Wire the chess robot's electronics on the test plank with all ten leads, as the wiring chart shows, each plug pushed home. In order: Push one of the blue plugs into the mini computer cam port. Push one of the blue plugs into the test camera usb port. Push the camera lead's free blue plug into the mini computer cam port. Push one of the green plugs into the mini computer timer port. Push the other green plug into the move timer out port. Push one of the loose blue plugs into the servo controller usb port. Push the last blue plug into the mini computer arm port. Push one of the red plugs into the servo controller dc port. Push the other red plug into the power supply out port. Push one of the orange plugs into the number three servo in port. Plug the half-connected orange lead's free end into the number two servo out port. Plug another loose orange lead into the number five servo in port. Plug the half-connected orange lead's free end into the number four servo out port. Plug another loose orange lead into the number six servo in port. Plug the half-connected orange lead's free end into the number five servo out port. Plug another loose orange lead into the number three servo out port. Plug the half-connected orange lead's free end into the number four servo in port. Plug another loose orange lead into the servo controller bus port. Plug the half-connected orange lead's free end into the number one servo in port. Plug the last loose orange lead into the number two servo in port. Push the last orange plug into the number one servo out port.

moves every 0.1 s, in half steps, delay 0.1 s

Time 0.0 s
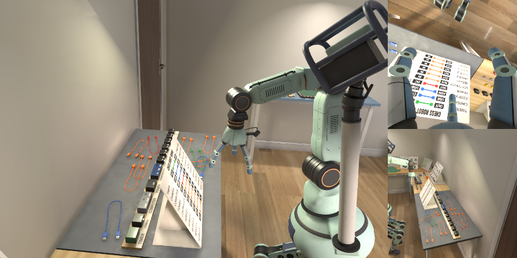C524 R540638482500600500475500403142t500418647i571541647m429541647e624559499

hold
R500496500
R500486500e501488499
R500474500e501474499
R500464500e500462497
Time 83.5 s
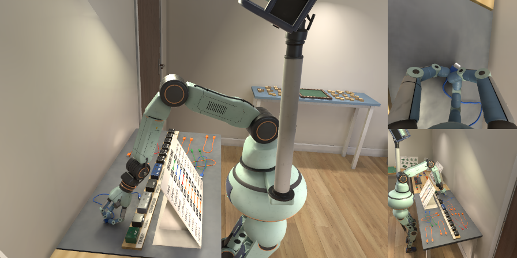C524 R417705474450582472422471555002t500487635i500499626m498512630e484575497

Rt500490497i520512506m484501502
Rt500490499i516510504m485503502
Rm489502502
Rm495500501
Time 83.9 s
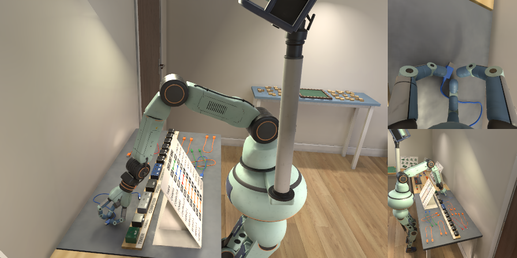C524 R417705474450582472422471555029t500477633i519511632m482513632e484575497

Rt500499500i501501500m498499500
Rt500501500
Rt500501500
hold
R500498500
R500496500
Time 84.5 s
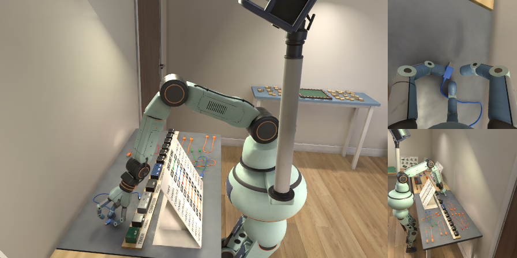C524 R417704474450582472422471555032t500476633i521512633m479512633e484574497

R500490500
R500482500
R500470500
R500466500
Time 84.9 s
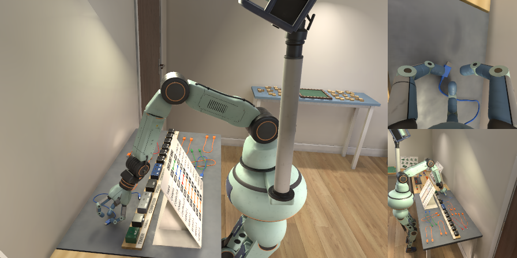C524 R417700474450582472422471555032t500476633i521512633m479512633e485571497

R500476500
hold
hold
hold
R500480500500496500500t500502499i498499499m502499499
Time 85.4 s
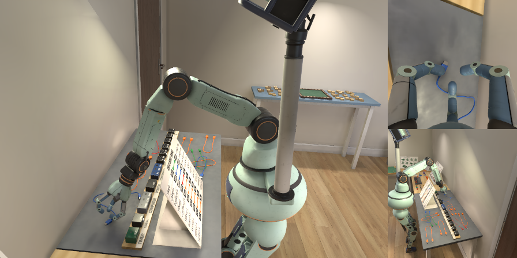C524 R417697474450582472422471555032t500476633i521512633m479512633e486569497

R501462498501492498500t500504498i495497497m505497497
R505464497503482495500t500501500i499500500m501500500
R509482494503472495500m499500501
R513496493505464495500
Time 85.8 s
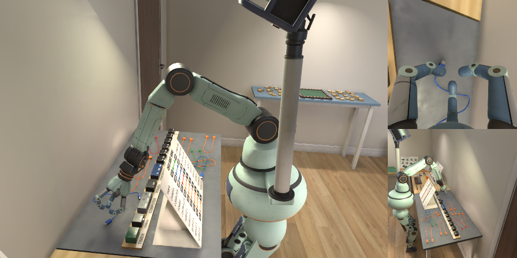C524 R418691474455583468416472546027t500478632i518511631m482511631e489564499

R515504492504458493500
R517514492502450493500
R517524494501446494500
R512536497501462496500
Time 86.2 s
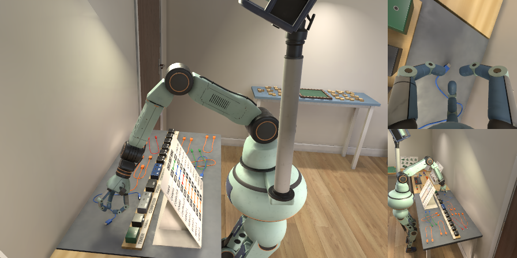C524 R422693471471586458404475515030t500477633i519512632m480511633e486568502

R506542499500482498500
R501528498500492498500
R502510500500498500500
hold
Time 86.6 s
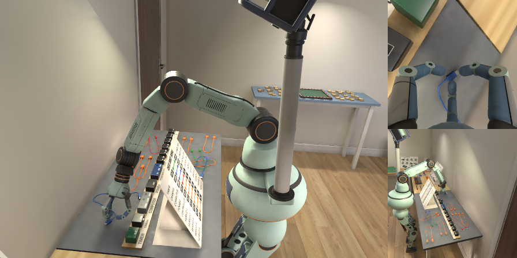C524 R423700471479587455403477501030t500477633i519512632m480511633e484573502

hold
R482508502
R466516504
R472522503
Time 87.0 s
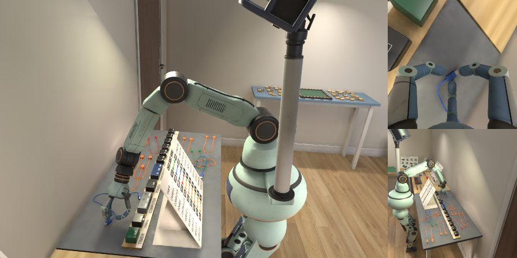C524 R421701471478587455403476502030t500477633i519512632m480511633e483576503

R486524501
R494522501
R498520500500500500500
R500512500
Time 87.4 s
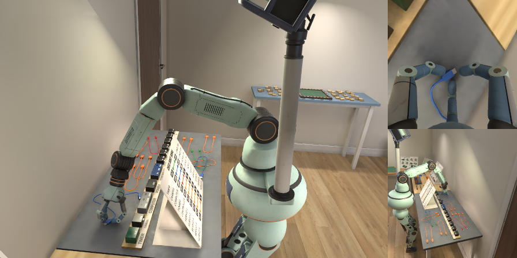C524 R418706472478587455403477502030t500477633i519512632m480511633e481581503

hold
hold
Rm499500501
Rt500506500i495497500m504497501
Rt500501499i499499499m500499500
